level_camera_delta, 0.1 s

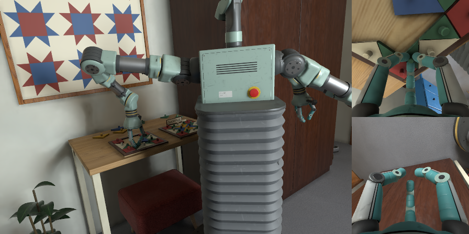R 658 390 1223, 26 96 10, -93 23 30, 22, tips 0 -19 146, 16 9 146, -16 9 146. L -249 431 1156, 0 100 -1, 96 0 26, 8, tips 0 14 146, 10 -5 146, -10 -5 146. Base. Camera 462, -2 26 97, 100 9 0

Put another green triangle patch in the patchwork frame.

R500500500500500500501t500500500i500500500m500500500 L501499500500500500503t500502500i502499500m498499500 B500500500
